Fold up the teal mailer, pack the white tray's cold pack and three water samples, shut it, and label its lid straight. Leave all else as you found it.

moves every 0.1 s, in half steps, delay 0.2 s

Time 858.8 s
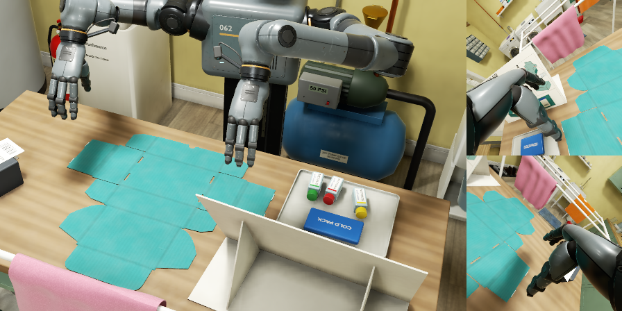C540 R411703543500600499482499402096t517487622i529606624m506607625r482607621e392691648 L508694496500600500519500598096t517513622i529394623m506393625r482393621e595669548

hold
R500496500 L500496500
R500486500e500488500 L500486500e500488500
R500474500e500474500 L500474500e500474500
R500462502e500464500 L500462500e500462500
R500454502e500456500 L502454502e500456500
R500446500e500450498 L500444502e498452500
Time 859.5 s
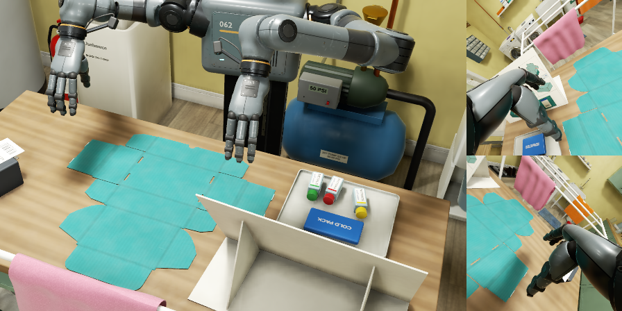C540 R411699543500600499482499402096t517487622i529606624m506607625r482607621e392688648 L508690496500600500519500598096t517513622i529394623m506393625r482393621e595666548

R500448500e500450498 L500446500e498452500
R500454500e500454500 L500456500e500454500
R502456500e500456500 L500458500e500456500
R502456500e500456500 L500456500e500456500
R500458500e500456500 L500456500e500456500
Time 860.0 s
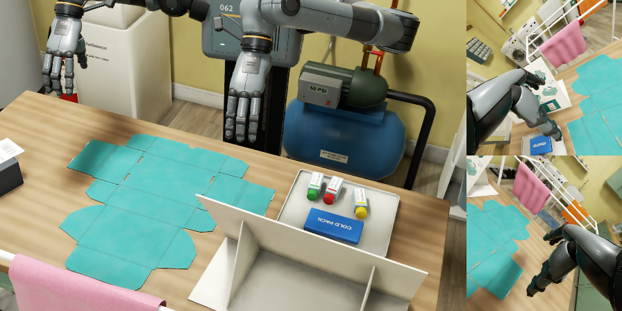C540 R411685543500600499482499402096t517487622i529606624m506607625r482607621e392675648 L508676496500600500519500598096t517513622i529394623m506393625r482393621e594653548

R500456500e500456500 L502456500e500456500
R500458500e500458500 L502458500e502458500
R500458500e500458500 L500458500e500458500
R500460500e500458500 L500460500e500458500
R500458500e500458500 L500458500e500458500
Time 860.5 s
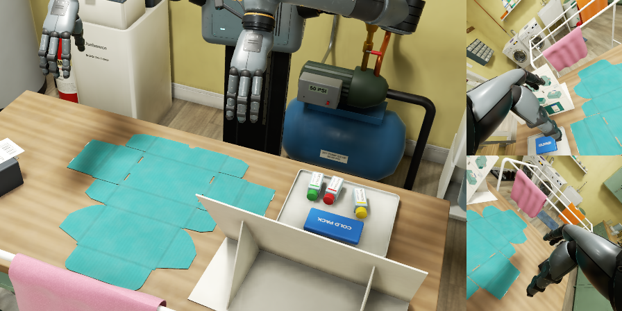C540 R411673543500600499482499402096t517487622i529606624m506607625r482607621e392663648 L508664496500600500519500598096t517513622i529394623m506393625r482393621e595641548

R500458500e500458500 L500458500e500458500
R500464500e500462502 L500464500e502460500
R502476500e499470504 L500476500e502468500
R502490502 L500488500
R500496500
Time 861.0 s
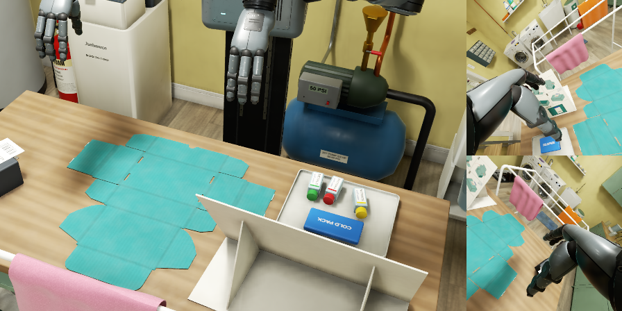C540 R411663543500600499482499402096t517487622i529606624m506607625r482607621e392652648 L508653496500600500519500598096t517513622i529394623m506393625r482393621e595630548

hold
L500498500
hold
hold
B497500491
B490500475
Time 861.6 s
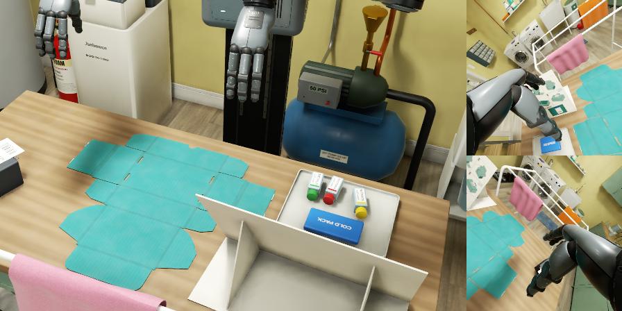C540 R411662543500600500482499402096t517487622i529606623m506607625r482607621e392650648 L508653496500600500519500598096t517513622i529394623m506393625r482393621e595628548

R497498506 L497498504 B484501456
B481501447
L494494511 B482501449
B486501464
L505504493 B493500484
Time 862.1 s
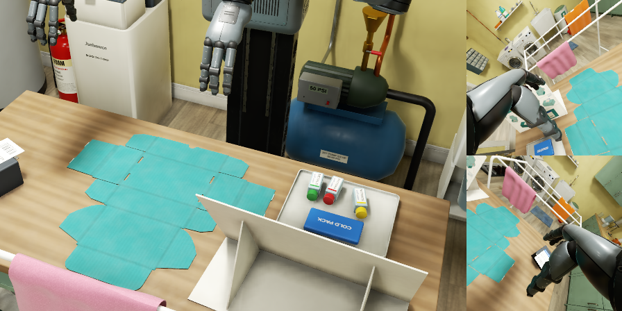C540 R402662562500600500471500404096t517487622i529606623m506607625r482607621e394650668 L493653504499600500530500595096t517513622i529394623m506393625r482393621e585628547

R506502487 L508506487
hold
R501500496
hold
hold
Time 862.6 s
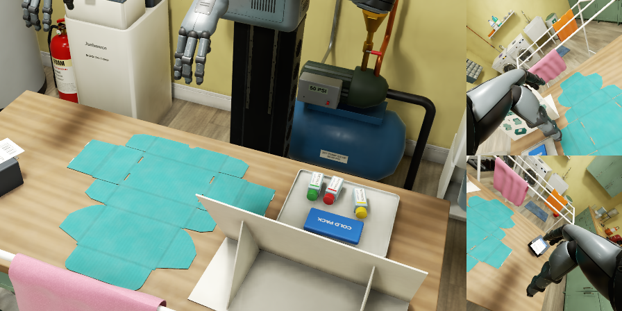C540 R398662573500600500465500406096t517487622i529606623m506607625r482607621e397650680 L484653510500600500536500593096t517513622i529394623m506393625r482393621e579628546

hold
hold
hold
hold
hold
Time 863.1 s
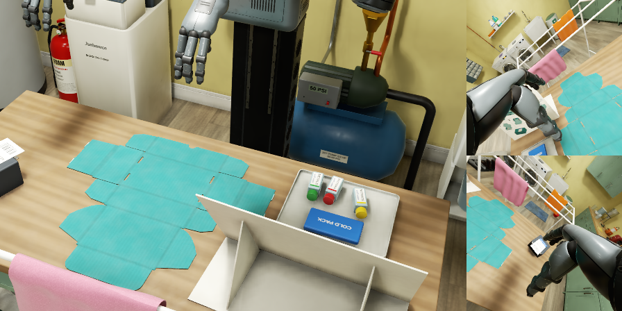C540 R398662574500600499465499406096t517487622i529606623m506607625r482607621e397650680 L484653510500600500536500593096t517513622i529394623m506393625r482393621e579628546

Lm500505500r500501500
Lm500529496r502518501
Lm500553478r504547491
Li500501500m500553461r505562462
Lm500532456r503546447
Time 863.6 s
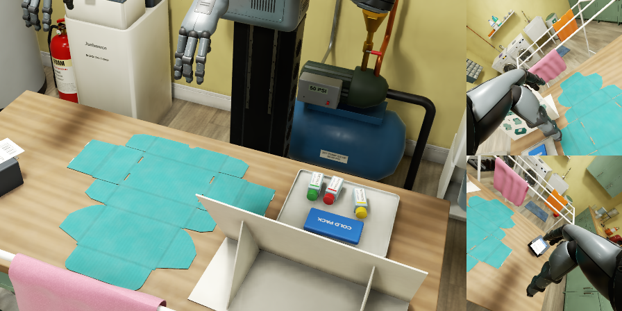C540 R397662574500600499465499406096t517487622i529606623m506607625r482607621e397650680 L484653510500600500536500593096t517513622i529394623m506402624r482398622e579628546

Lm500512471
hold
Lr500500494
Lm500500499
Rm500495500r500499500
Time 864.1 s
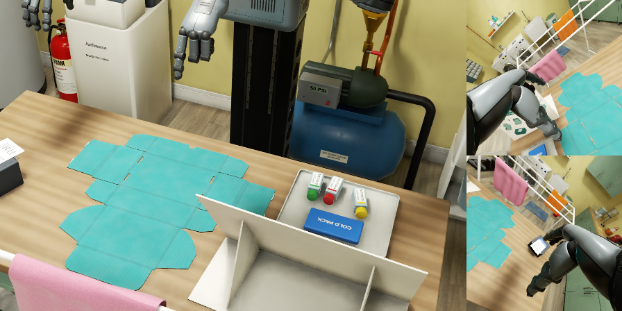C540 R397662574500600500465499406096t517487622i529606623m506607625r482607621e397650680 L484653510500600500536500593071t517513622i529395624m506456576r487460569e579628546

Rm500471496r502482501
Rm500447478r504452490
Ri500499500m500447461r505438462
Rm500468456r503456450
Rm500488471r501482462
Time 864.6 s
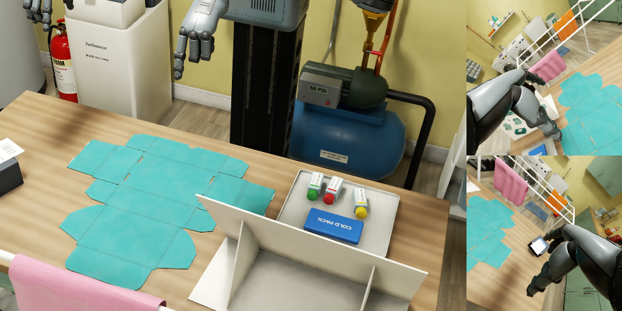C540 R397662574500600500465499406082t517487622i529606624m506565613r485572618e397650680 L484653510500600500536500593071t517513622i529395624m506456575r487460567e579628546

Rr500497480
Rr500500492
Rr500500495
L497502504502500502500
L488508510507500509500
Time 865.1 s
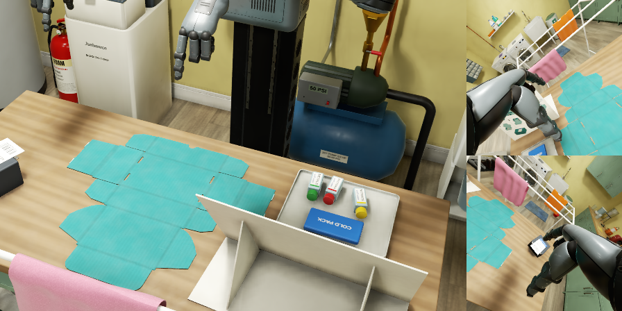C540 R397662573500600500465499406071t517487622i529605624m506544575r487541568e397650680 L484653510500600500536500593071t517513622i529395624m506456575r487460567e579628546

L476514521516498517500
L464518533526496526500e503518496
L453522543535492536500e507520497
L445518556545488546500e509532495
L439510563559484552500e507546493
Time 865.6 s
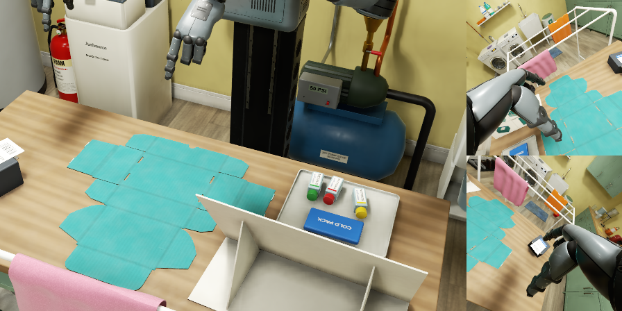C540 R397662573500600500465499406071t517487622i529605624m506544575r487540567e397650680 L477656516484598514534492594071t517513622i529395624m506456575r487460567e579631546

L437496567572478556500e507554493
L437480565588470561500e511558496
L445462554602464561500e516560501
L456444532616458561500e520564503
L469432501629452557500e515568504
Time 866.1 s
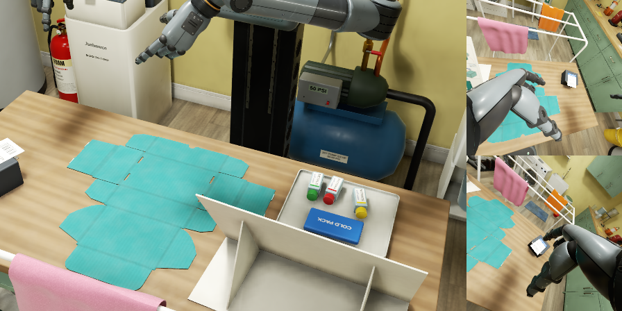C540 R397662573500600500465499406071t517487622i529605624m506544575r487540567e397650680 L459653535436552557530449580071t517513622i529395624m506456575r487460567e581642544

L487432466641450553500e519572509
L507444428650452548500e522580516
L525468395659452546500e521580520
L543502371665454543500e525576524
L557542359666456541500e526574528
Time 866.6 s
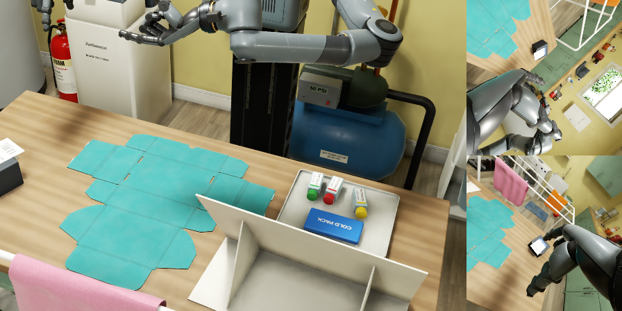C540 R397662574500600499465499406071t517487622i529605624m506544575r487540567e397650680 L454633525414452517547412495071t517513622i529395623m506456575r487460567e586660546

L569584359666458541500e525572532
L575620370662458540500
L578648393656460537500
L577664421648462538500
L573670451636462536500
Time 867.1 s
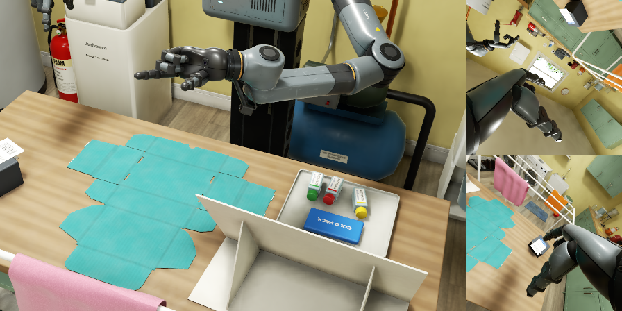C540 R397662573500600499465499406071t517487622i529605624m506544575r487540567e397650680 L472654486444485419582503443071t517513622i529395623m506456575r487460567e592678553

L567668476625464530500
L559656497613466526500
L548638514597468524500
L539616522580472519500
L532592525565478512500
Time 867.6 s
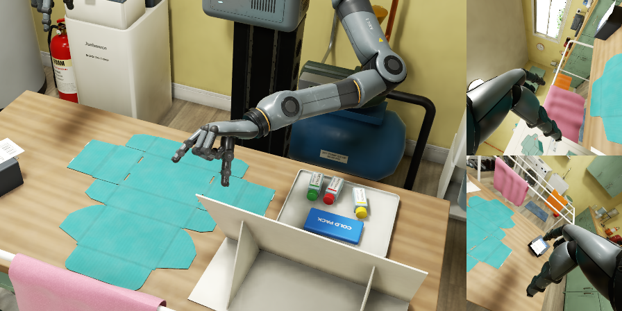C540 R398662573500600500465499406071t517487622i529605624m506544575r487540567e397650680 L491701477461567437579559515071t517513622i529395623m506456575r487460567e598690563

L525566522549484510500
L516542517532488505500
L507520509514494502500
L501504504504498501500
hold
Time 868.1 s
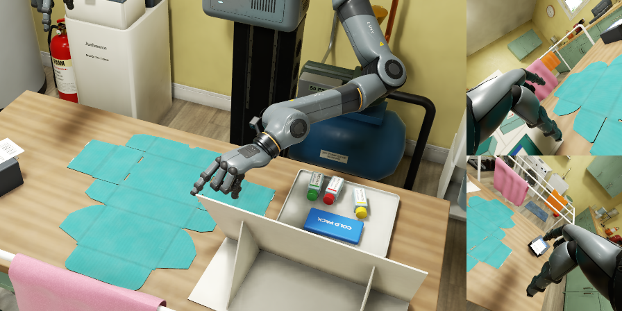C540 R398662573500600500465499406071t517487622i529605624m506544575r487540567e397650680 L497721484461586468567550554071t517513622i529395623m506456575r487460567e601696569

hold
hold
R498502498498500500500
R492508489496500497500
R483516477492498497500e497514491
R477526464486498496500e498528489
